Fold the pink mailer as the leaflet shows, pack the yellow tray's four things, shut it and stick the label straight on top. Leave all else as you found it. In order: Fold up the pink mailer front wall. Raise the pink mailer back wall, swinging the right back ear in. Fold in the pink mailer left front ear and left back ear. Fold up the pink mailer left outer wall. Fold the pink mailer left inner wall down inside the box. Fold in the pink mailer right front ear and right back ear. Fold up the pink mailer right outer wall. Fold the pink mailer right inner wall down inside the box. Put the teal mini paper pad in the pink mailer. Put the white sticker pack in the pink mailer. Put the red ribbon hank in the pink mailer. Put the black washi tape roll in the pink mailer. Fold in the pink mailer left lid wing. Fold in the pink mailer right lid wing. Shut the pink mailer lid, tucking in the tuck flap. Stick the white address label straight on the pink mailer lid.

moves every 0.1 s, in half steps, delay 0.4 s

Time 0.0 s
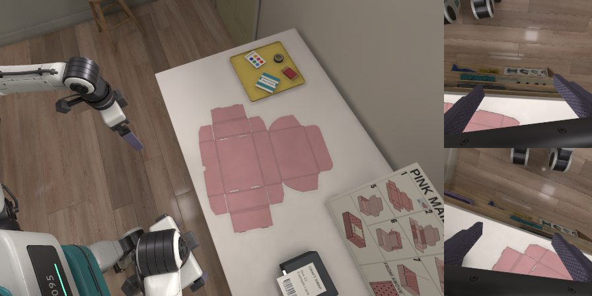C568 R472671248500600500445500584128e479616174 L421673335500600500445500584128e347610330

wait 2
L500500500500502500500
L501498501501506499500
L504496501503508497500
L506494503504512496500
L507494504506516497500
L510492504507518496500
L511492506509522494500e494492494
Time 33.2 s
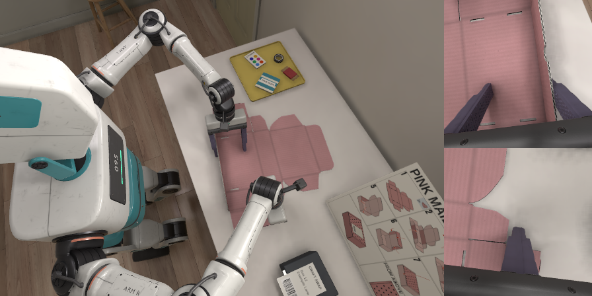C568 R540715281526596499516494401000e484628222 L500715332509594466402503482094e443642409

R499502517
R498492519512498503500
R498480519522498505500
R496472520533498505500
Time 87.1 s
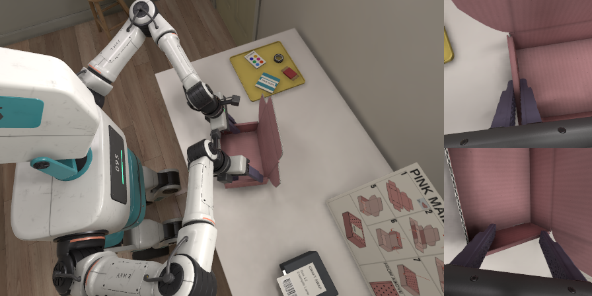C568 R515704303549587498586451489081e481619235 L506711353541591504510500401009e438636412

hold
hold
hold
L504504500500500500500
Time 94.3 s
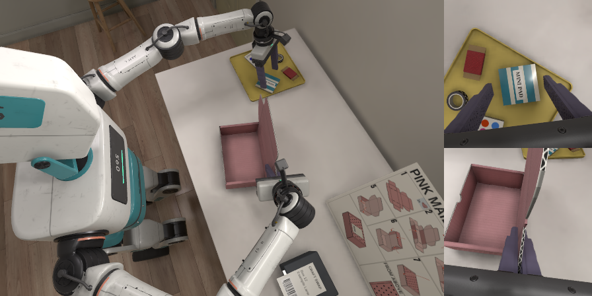C568 R531692310494579561599500510003e485641213 L540707409522597487450500414093e453646398

hold
L501500498498500499497
hold
L500500500500500500500
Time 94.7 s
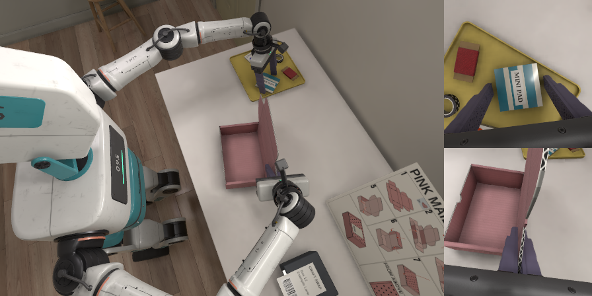C568 R531692310494579561599500510003e485641213 L540714408523597487450500414093e452649401

hold
L500500500500500500497
hold
L500500500500500500497
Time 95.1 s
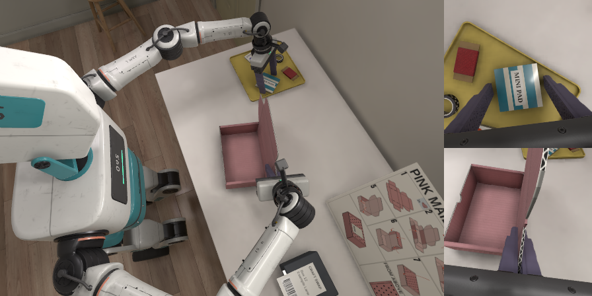C568 R531692310494579561599500510003e485641213 L541715408523596487450500414093e452649401

hold
L500500500500500500497
hold
L500500500500500500497
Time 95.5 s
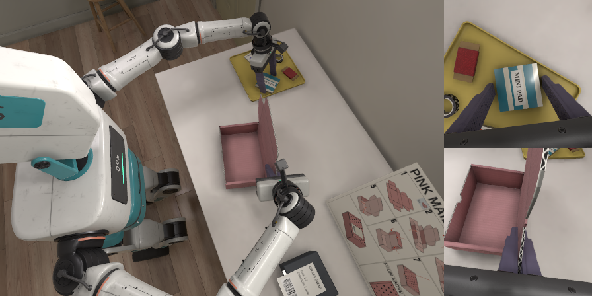C568 R531692310494579561599500510003e485641212 L541715408523596487450500414084e452649401

hold
L500500500500500500497
hold
L500494500
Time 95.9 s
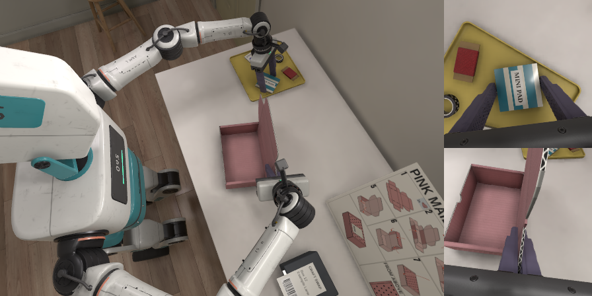C568 R531692310494579561599500510003e485641212 L541715408523596487450500414081e452649401

L500464500
L500436500
R498500499 L500450500
L500482500
hold
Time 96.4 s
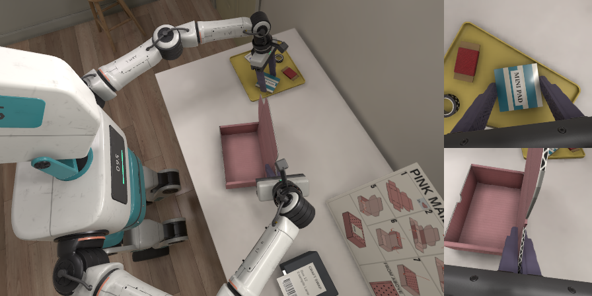C568 R531692310494579561599500510003e485641212 L540713408523597487450500414077e452649401

hold
L484494487500496500500
L466488472500492500500
L458484466500492500500
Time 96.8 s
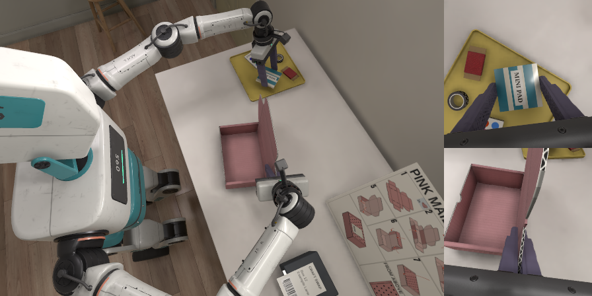C568 R531692310494579561599500510003e485641212 L541705408523596487450500414077e452645399

L461486465500492500500
L454486460499490502500
L434480445499486502500e445468537
L418472432499484502500
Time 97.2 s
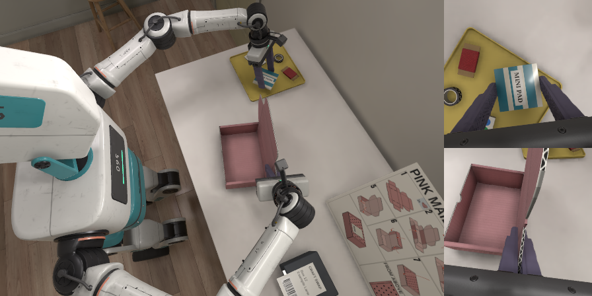C568 R531692310494579561599500510003e485641212 L536703404523596488453500412077e447642406

L410470421499482502500
L413470414499480502500
L428476399499478502500
L449482386499476502500e510462478
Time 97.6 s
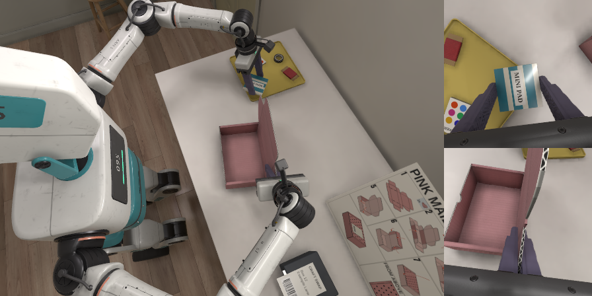C568 R531692310493579561599500510003e485641212 L524699394524597491462501408077e435637415

L479490377499478502500e540456452
L503498373499478502500
L518504373497478501500
L525504373497480501500
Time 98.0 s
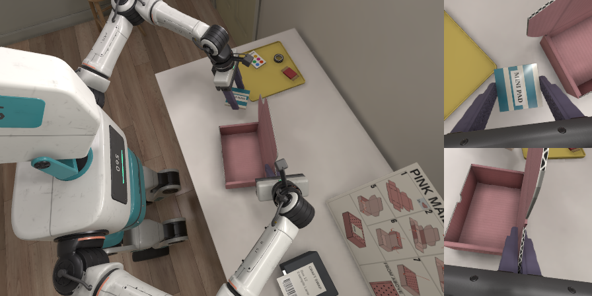C568 R531692310494579561599500510003e485641212 L506693371526596496480501402077e427628417

L525504373499480502500
L525508378500480500500e560484393
L522528399498484499500e546498409
L519552427498488499500
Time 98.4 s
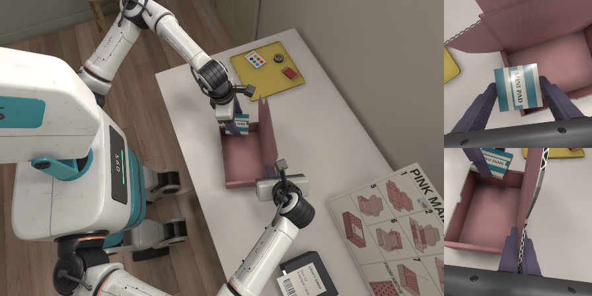C568 R531692310494579561599500510003e485641212 L509693343526597499496501400077e442621399

L514576463
L509586489
L506570501
L502544501498500499512
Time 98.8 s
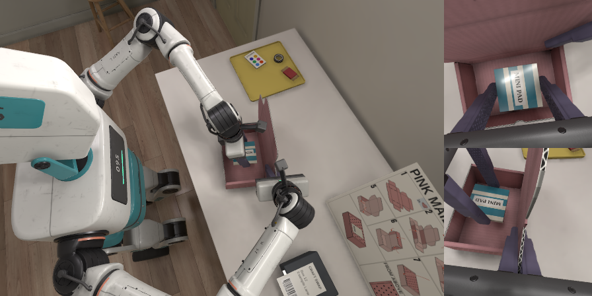C568 R531692310494579561599500510003e485641212 L513700320525597503509501400077e454621379

L499520502
hold
hold
hold
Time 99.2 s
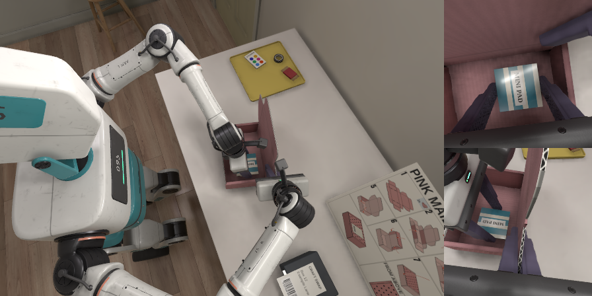C568 R531692310494579561599500510003e485641212 L515714319525597503509500400077e457627377

hold
L496446498
L494394504501502498491
L496394535500506496500
L501428572500510496500
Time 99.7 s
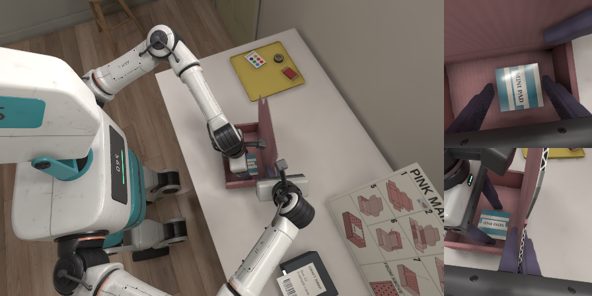C568 R531692310494579561599500510003e485641212 L515715319525597502510500400089e458628377

L509462604498516495500e451492588
L512484619497518492500
L512494627498520490500
L512496627500520491500
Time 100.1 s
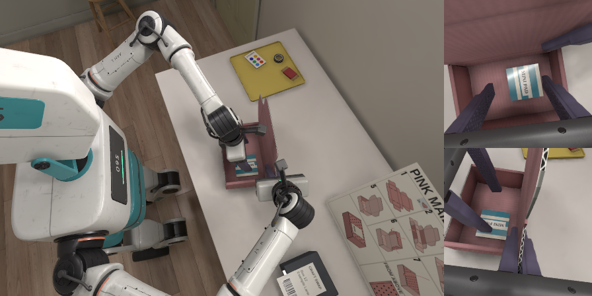C568 R531692310494579561599500510003e485641212 L514695327528596501505500400080e450620386

L513498626500520491500
L515500626500520491500
L515504626498518490500e442538558
L517510625498518490500e449540547
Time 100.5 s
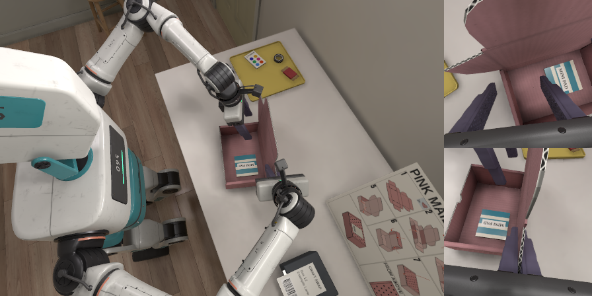C568 R531692310494579561599500510003e485641212 L517692354534594494490498401080e437625407

L519516626500520491500e460540537
L520522624500520491500e468538528
L521524623500520491500
L522524621500520491500
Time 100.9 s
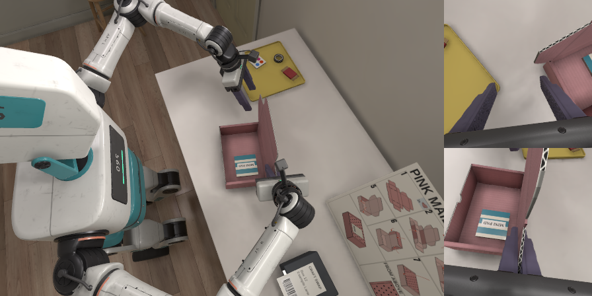C568 R531692310494579561599500510003e485641212 L520693382540591487476497403080e425634421

L522526621498520488500
L521526618498520488500
L517520597501516492500
L515514570502510495500
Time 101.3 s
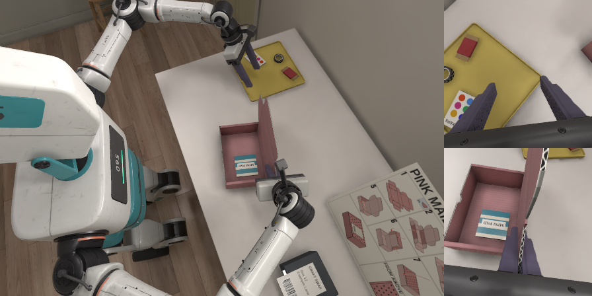C568 R531692310494579561599500510003e485641212 L524698406542588480463497407080e420640425

L514510558502508495500
L510510557500508496500
L507508540499506497500
hold
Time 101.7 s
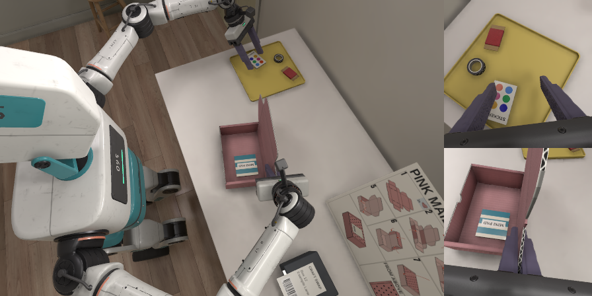C568 R531692310494579561599500510003e485641212 L528703429545585473451499413080e425648424

hold
L499500502
hold
L499502502
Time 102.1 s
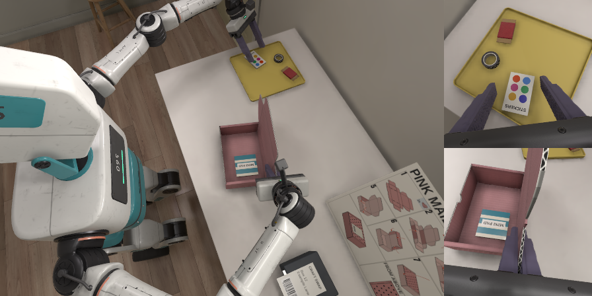C568 R531692310494579561599500510003e485641212 L530705439546584470446499416080e436651418

L499514502
L501532503
L501540503502498501500
L501540503
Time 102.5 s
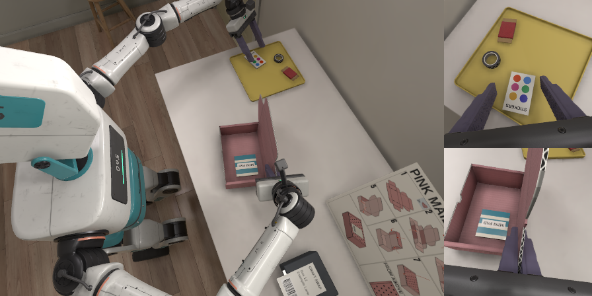C568 R531692310494579561599500510003e485641212 L530705439546584471446500416080e436651418

L499528502
hold
hold
L500502500500500500497
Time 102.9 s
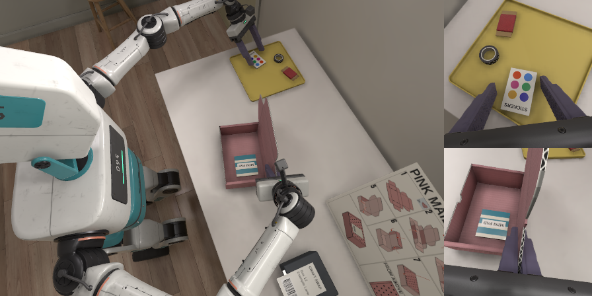C568 R531692310494579561599500510003e485641212 L530711439546584472447500415080e435654418

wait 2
L500502500500500500496
hold
L501502503500500500497
hold
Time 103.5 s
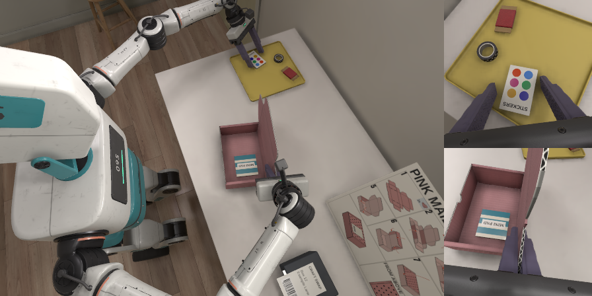C568 R531692310494579561599500510003e485641212 L530714439546584471447500415077e435655418

L500502500501500498497
hold
L500502500502500501497
hold
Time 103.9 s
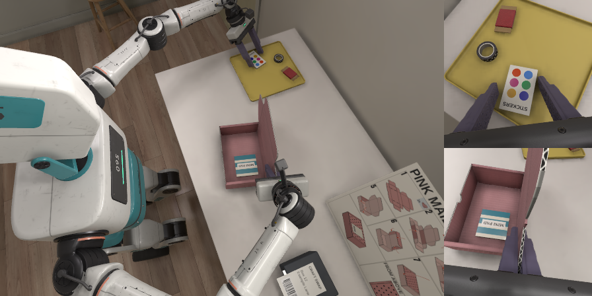C568 R531692310494579561600500510003e485641212 L530714439546584471447500415073e436655418

L501502503500500500497
hold
L502502501500500500497
hold
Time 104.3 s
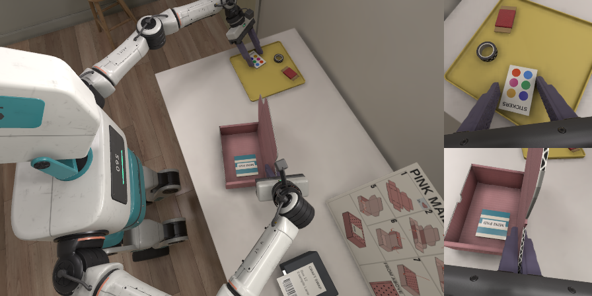C568 R531692310494579561599500510003e485641212 L530714439546584472447501415067e435655419

L502502501500500500497
hold
hold
L502500501
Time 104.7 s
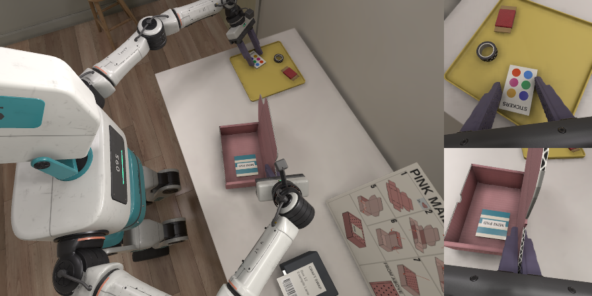C568 R531692310494579561599500510003e485641212 L530714439546584471447500415061e435655418

L502472501
L503438499
L501444498503500499497
hold
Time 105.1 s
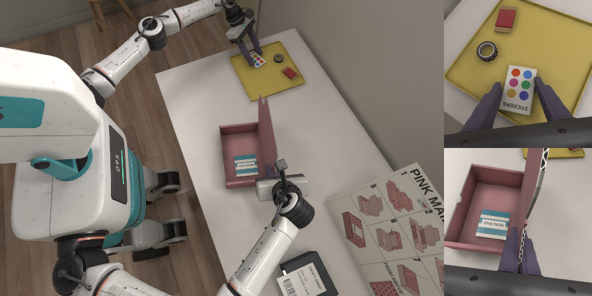C568 R531692310494579561599500510003e485641212 L529714439546584471447500415060e436655418

hold
L500502500498500499496
hold
L500500500500500500497
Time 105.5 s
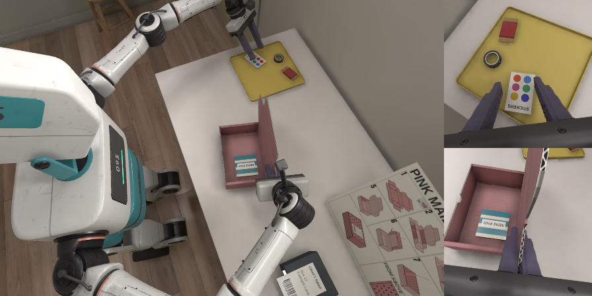C568 R531692310494579561599500510003e485641212 L530704439546584472447501415058e435651418

hold
L500500500500500500497
L500500500500500500529
hold
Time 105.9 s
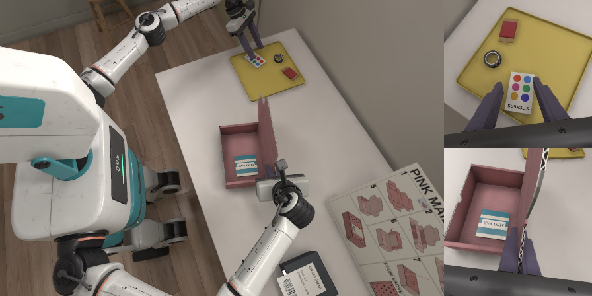C568 R531692310494579561599500510003e485641212 L530704439547584471447501415051e435651418

hold
hold
hold
hold
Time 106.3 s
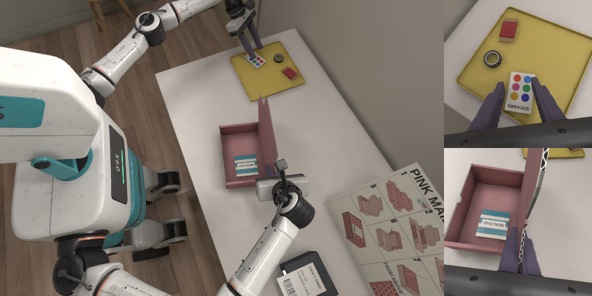C568 R531692310494579561599500510003e485641212 L530704439546584472447501415048e435651418

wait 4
L501500498
hold
hold
hold
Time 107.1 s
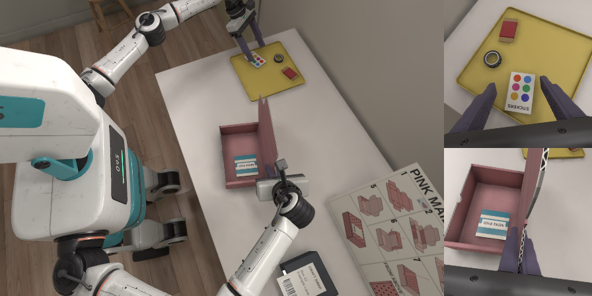C568 R531692310494579561599500510003e485641212 L530704439546584472447501415080e435651418

L499504502507492514500
L497510503515486526500
L498518499511490520500
L499530502505496509500
L498540504501498503500
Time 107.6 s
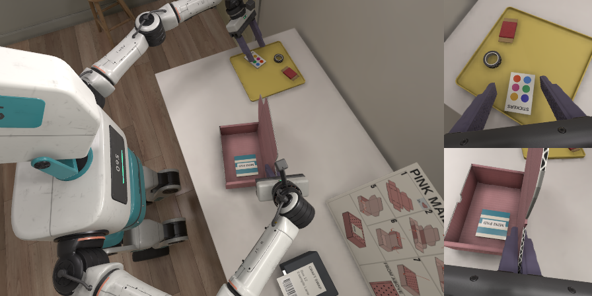C568 R531692310494579561599500510003e485641212 L530705439545585472448500415080e437650417

L500538500500500500497
L501524498
hold
L500500500500500500497
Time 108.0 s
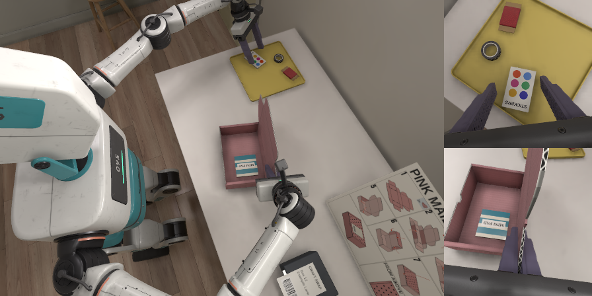C568 R531692310494579561599500510003e485641212 L529710440536591481453500412080e441651413

hold
L500500500500500500497
hold
L500500500500500500497
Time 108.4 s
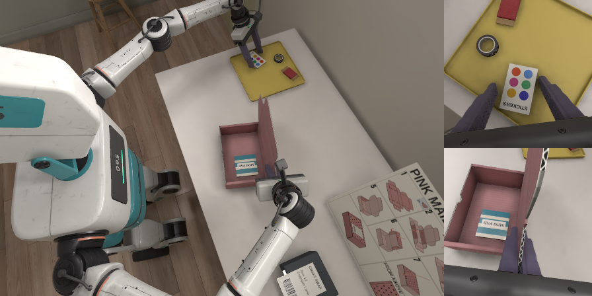C568 R531692310494579561599500510003e485641212 L529714439536591481453500412074e441653414

hold
L500500500500500500497
hold
L500500500500500500497
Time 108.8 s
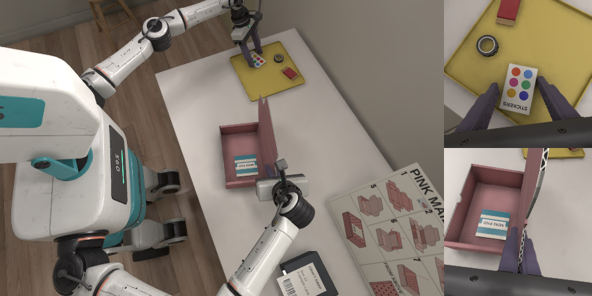C568 R531692310494579561599500510003e485641212 L529714439536591481453500412071e441653414

hold
L500500500500500500497
hold
L500500500500500500497
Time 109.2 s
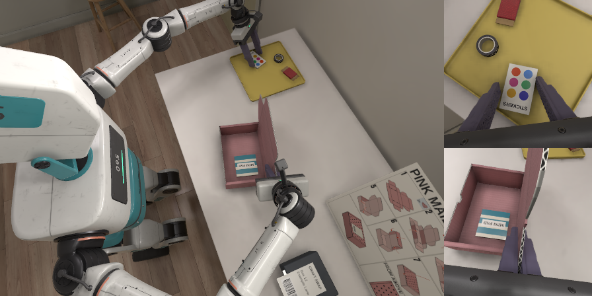C568 R531692310494579561599500510003e485641212 L529714439536591481453500412062e441653414

hold
L500500500500500500497
hold
L500500500500500500497
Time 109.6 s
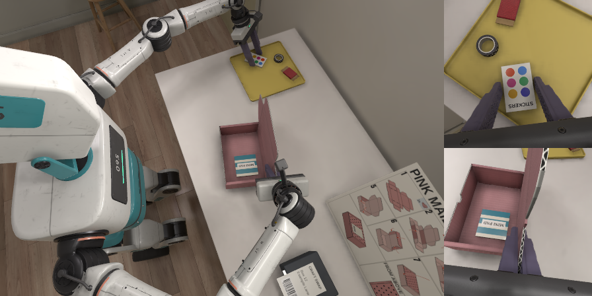C568 R531692310494579561599500510003e485641212 L529714439536591481453500412056e441653414

L500494500
L500462500
L500436500
L499450497
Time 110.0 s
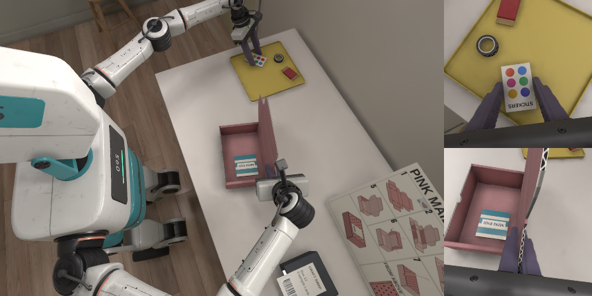C568 R531692310494579561599500510003e485641212 L529714439536591481453500412052e441653414

hold
hold
hold
L493496486500496500500
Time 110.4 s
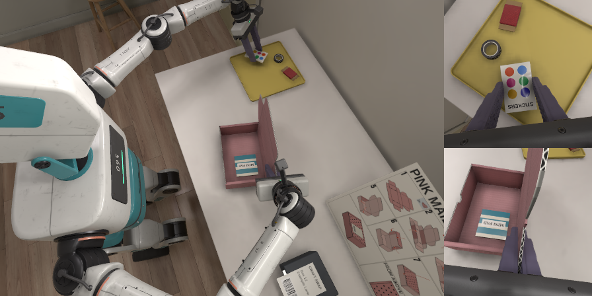C568 R531692310494579561599500510003e485641212 L529705439536591481453500412052e441648412

L486492468500494500500
L480490461500494500500
L483492460500496500500
L483494460500496500500
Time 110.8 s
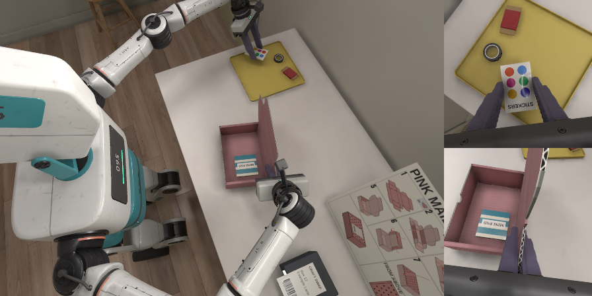C568 R531692310494579561599500510003e485641212 L529705439536591481453500412052e439648415

L477490447498492499500
L466484422498488499500
L457480403499488502500
L454478395499486502500e459478513
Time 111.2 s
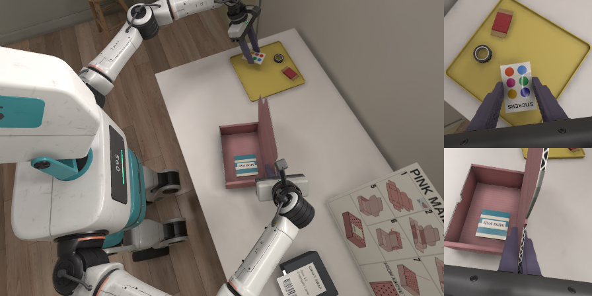C568 R531692310494579561599500510003e485641212 L526703430537591483457501410052e427645422

L454478390499486502500e466476507
L452478390497486501500
L452480390497484501500
L459482388499484502500
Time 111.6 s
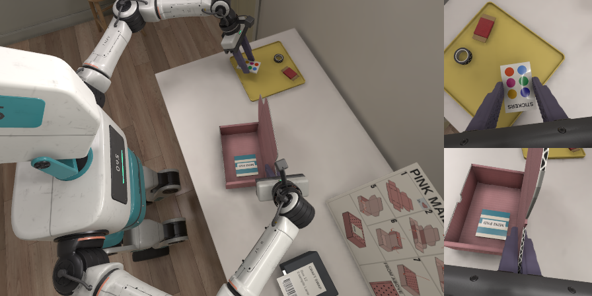C568 R531692310494579561599500510003e485641212 L519700416539591486464501407052e418643426

L470484384499484502500
L482488381499484502500e547456468
L496494380497484501500
L510498382497484501500
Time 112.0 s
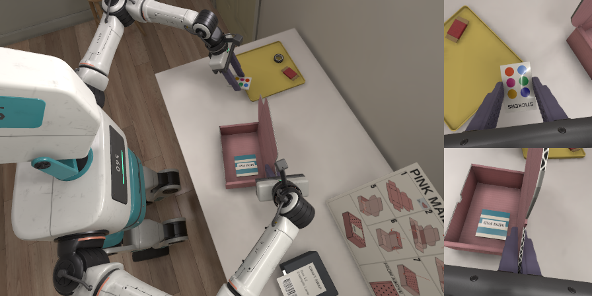C568 R531692310494579561599500510003e485641212 L509695392540591491476501403052e412639427

L518504384499484502500
L525504382500484500500
L525504382498486499500e578468407
L524502384498486499500
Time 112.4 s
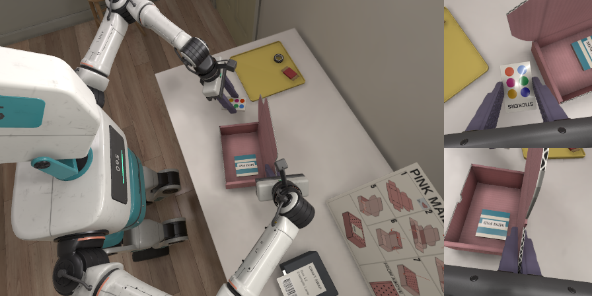C568 R531692310494579561599500510003e485641212 L505692363541591496490501401052e427628417

L524510390498486499500
L523530407498488499500
L520552434498492499500
L515574470
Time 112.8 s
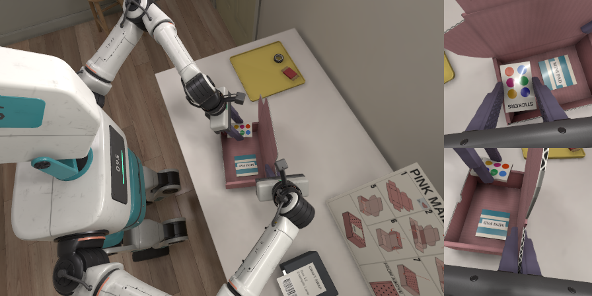C568 R531692310494579561599500510003e485641212 L509693340540592501500501400052e441623402

L509578495
L503560503501500498500e511520496
L500534500501500498523
L500514500
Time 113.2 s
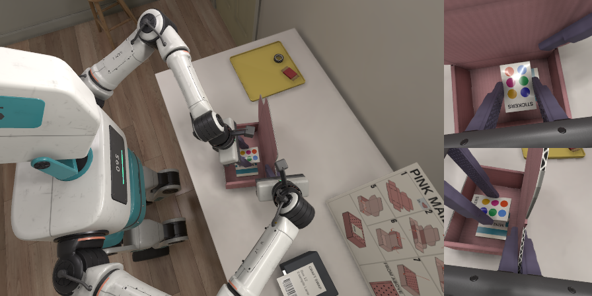C568 R531692310494579561600500510003e485641212 L514699320540592504510500400052e454623383

hold
hold
hold
hold
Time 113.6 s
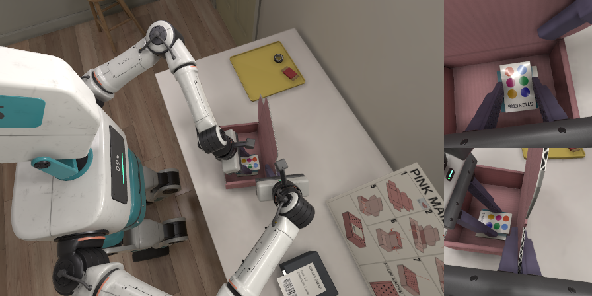C568 R531692310494579561600500510003e485641212 L516712319541591504510500400051e457628381

hold
hold
L496448500
L491398507502498501511
